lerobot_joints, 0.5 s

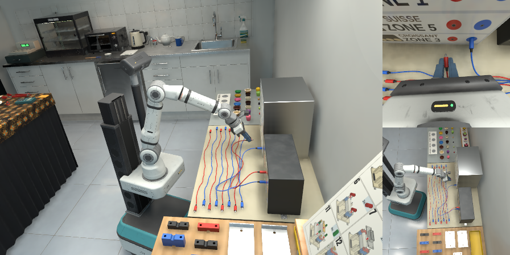R joints -22 10 107 3 28 -5, 599 219 62, 52 23 -82, 41 -91 0, 10. Torso joints 226. Base. Camera 998 -1059 909, -45 75 -49, 88 46 -11
{"j1.pos": -21.5, "j2.pos": 10.4, "j3.pos": 107.0, "j4.pos": 3.2, "j5.pos": 28.1, "j6.pos": -4.9, "grip.pos": 9, "t1.pos": 225.6, "forward.pos": 0.0, "left.pos": 0.0, "turn_left.pos": 0.0}

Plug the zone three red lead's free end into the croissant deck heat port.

{"j1.pos": -21.7, "j2.pos": 13.1, "j3.pos": 105.3, "j4.pos": -5.5, "j5.pos": 27.2, "j6.pos": 8.1, "grip.pos": 0, "t1.pos": 225.6, "forward.pos": 0.0, "left.pos": 0.0, "turn_left.pos": 0.0}
